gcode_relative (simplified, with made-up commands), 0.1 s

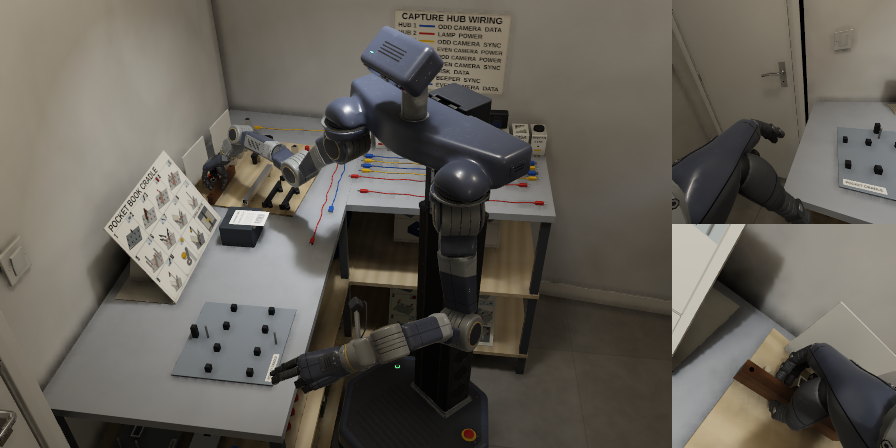R 232 -818 46, 0 0 -100, 66 -75 1, 27, tips 15 26 124, 24 68 125, 6 68 125, -10 41 66, -22 39 60. L 502 174 172, 15 -57 -80, -95 15 -28, 96, tips 15 12 123, 23 -106 124, 6 -106 125, -10 -40 66, -21 -39 60. Base. Camera 925 1011 1260, -44 -67 -60, -82 57 -5

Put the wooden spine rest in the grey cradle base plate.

T1 G91 G1 X0.0 Y0.0 Z0.0 A0.0 B0.0 C0.0 S21.1
T1 M100 (index) 0.0 -1.0 0.0
T1 M100 (middle) 0.0 -1.0 0.0
